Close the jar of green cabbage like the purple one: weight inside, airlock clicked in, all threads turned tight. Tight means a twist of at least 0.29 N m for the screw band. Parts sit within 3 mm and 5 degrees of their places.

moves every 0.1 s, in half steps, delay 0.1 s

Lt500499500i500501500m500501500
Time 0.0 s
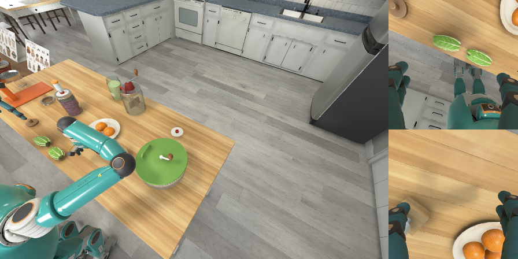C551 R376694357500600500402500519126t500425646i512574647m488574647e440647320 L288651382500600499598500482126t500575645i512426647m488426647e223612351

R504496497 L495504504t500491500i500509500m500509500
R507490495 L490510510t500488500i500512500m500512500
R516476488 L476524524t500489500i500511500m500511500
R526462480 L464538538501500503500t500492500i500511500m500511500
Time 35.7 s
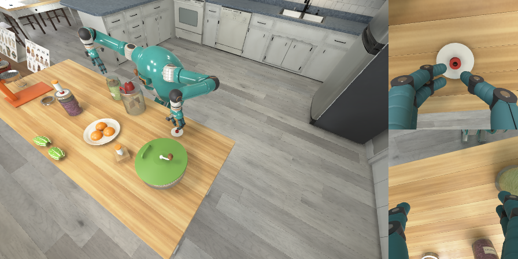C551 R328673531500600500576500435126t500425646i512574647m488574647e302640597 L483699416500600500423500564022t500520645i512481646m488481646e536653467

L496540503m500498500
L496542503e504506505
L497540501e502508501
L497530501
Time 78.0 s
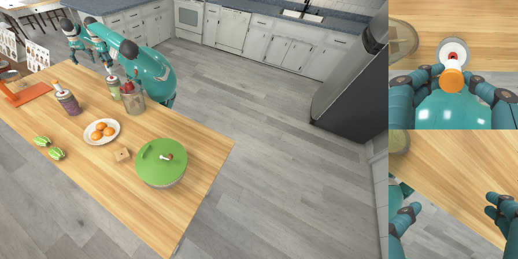C551 R310659526500600500402500481095t500443646i512555646m488555646e280630588 L362649501500600499416500555024t500520645i512480647m488479646e422603459

L498512499
L499510497
L499510497
L498512499
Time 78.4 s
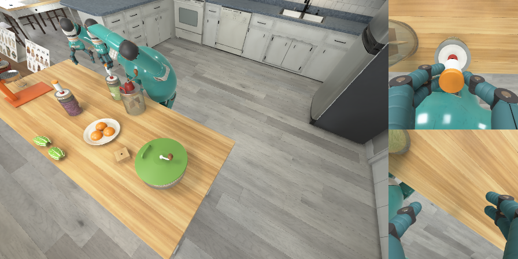C551 R310659526500600500402500481095t500443646i512555646m488555646e280630588 L361652500500600498416501555024t500520645i512480647m488479646e421603458

L500512500
L500512500
L500510500
L500510500
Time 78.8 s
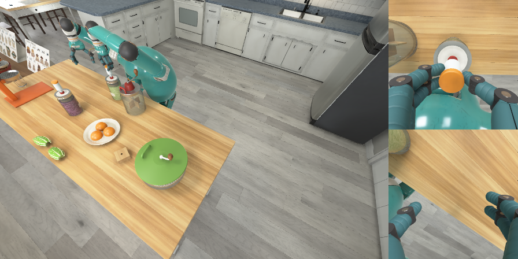C551 R310659526500600500402500481095t500443646i512555646m488555646e280630588 L361654500500600498416501555024t500520645i512480647m488479646e421604458

L500512500
L500512500
L500500500
L500498500t500492497
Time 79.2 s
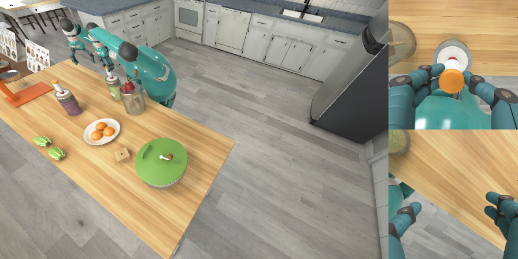C551 R310659526500600500402500481095t500443646i512555646m488555646e280630588 L361656500500600498416501555024t500520645i512480647m488479646e421605457

hold
Lm500506498
hold
hold
L499506502t500490497i500508498m500508498
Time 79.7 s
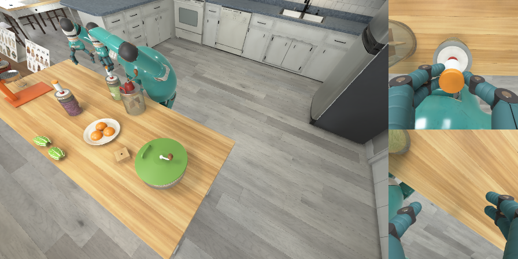C551 R310659526500600500402500481095t500443646i512555646m488555646e280630588 L361656500500600498416501555024t500521645i512480647m488479646e421605457

L499514502t500483494i500513496m500513496
L500518500t500479492i500517494m500516495
L498522499t500477490i500519493m500518494
L498524499t500476489i500519493m500519493
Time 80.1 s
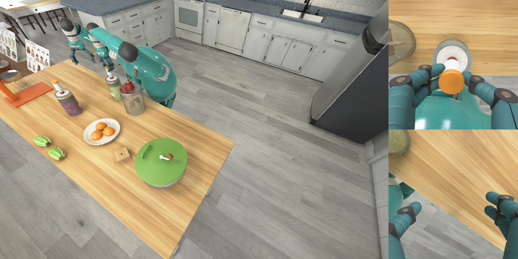C551 R310659526500600500402500481095t500443646i512555646m488555646e280630588 L361656500499600498416501555023t500520645i512480646m488479646e420605457

L500526500m500518494
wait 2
L500520500t500479491i500518494m500516495
L500514500t500485494i500514496m500512497
L500508500t500488496i500511497m500509498
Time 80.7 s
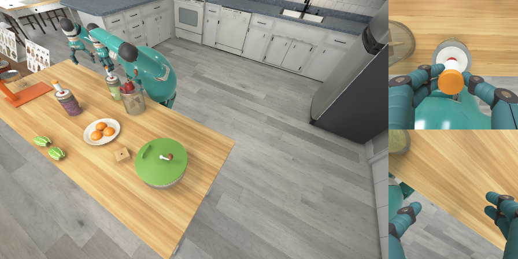C551 R310659526500600500402500481095t500443646i512555646m488555646e280630588 L361657500499600498416500555022t500519644i512480646m488479645e420605457

L500502500t500491497i500509498m500507499
L502498501t500492498i500507498m500506499
L502496501t500493498i500506498m500505499
L500494500t500494498m500504499
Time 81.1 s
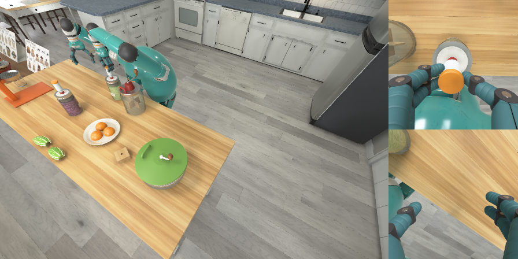C551 R310659526500600500402500481095t500443646i512555646m488555646e280630588 L361656500500600498416501555024t500520645i512480646m488479646e420605457

L500494500t500494498i500505499
Lt500495498m500503499
Li500505499
Lt500495499
Li500504499
Lt500496499i500503499m500502500
Lt500499500i500501500m500501500
Lt500501500i500499500m500499500
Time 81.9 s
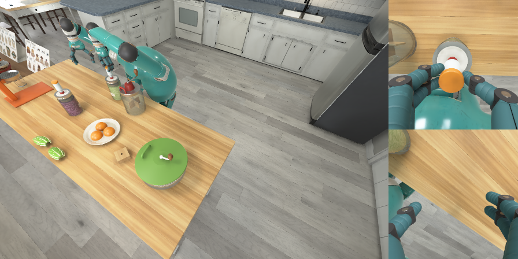C551 R310659526500600500402500481095t500443646i512555646m488555646e280630588 L361656500500600498416501555025t500521646i512479647m488478646e420605457

Lt500502500i500498500m500498500
L502496501t500503500i500497500m500497500
L502490501t500504500i500496500m500496500
L500480500t500512500i500488500m500488500
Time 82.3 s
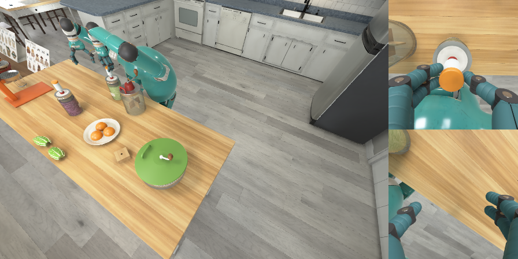C551 R310659526500600500402500481095t500443646i512555646m488555646e280630588 L361655500500600498416501555030t500523646i512477647m488476647e420605457

L500468500t500512500m500490500
L499458497
L500450482i500496499
L499450463
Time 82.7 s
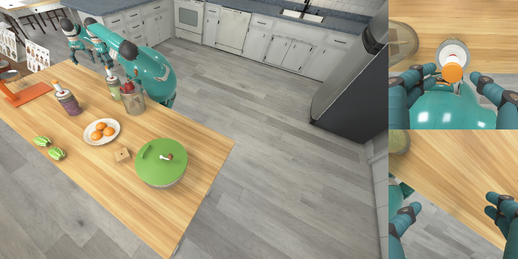C551 R310659526500600500402500481095t500443646i512555646m488555646e280630588 L361648500500600498416501555052t500535646i512466647m488466647e421603459

L497462433e521502486
L498478410503500499500e523512474
L499488409
L498494422
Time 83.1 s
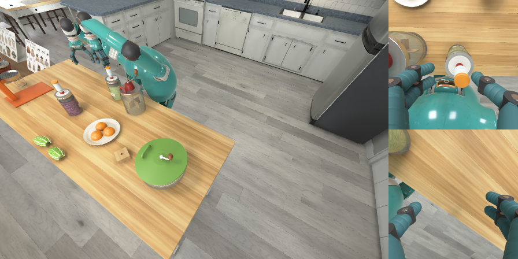C551 R310659526500600500402500481095t500443646i512555646m488555646e280630588 L361640487500600499416500555054t500536646i512465646m488465647e425604456

L497496446
L499498468
L500498487500500500500
L500500496
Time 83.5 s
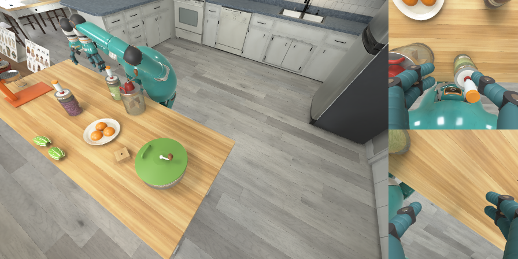C551 R310659526500600500402500481095t500443646i512555646m488555646e280630588 L361639474500600500416500555054t500536646i512465646m488465647e427607452

hold
hold
hold
hold
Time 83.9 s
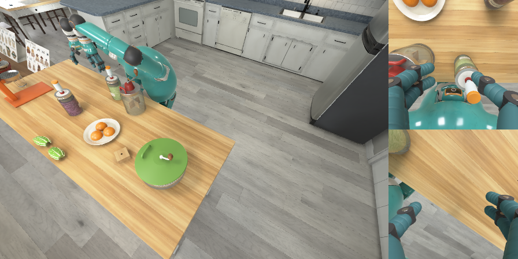C551 R310659526500600500402500481095t500443646i512555646m488555646e280630588 L361639474500600500416500555054t500536646i512465646m488465647e427607452

hold
hold
hold
hold
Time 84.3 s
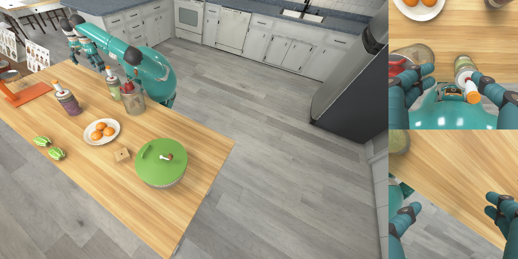C551 R310659526500600500402500481095t500443646i512555646m488555646e280630588 L361639474500600500416500555054t500536646i512465646m488465647e427607452

hold
hold
hold
hold
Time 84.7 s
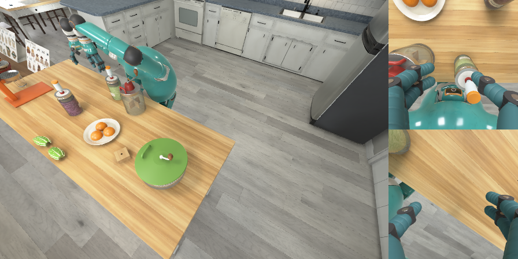C551 R310659526500600500402500481095t500443646i512555646m488555646e280630588 L361639474500600500416500555054t500536646i512465646m488465647e427607452

done
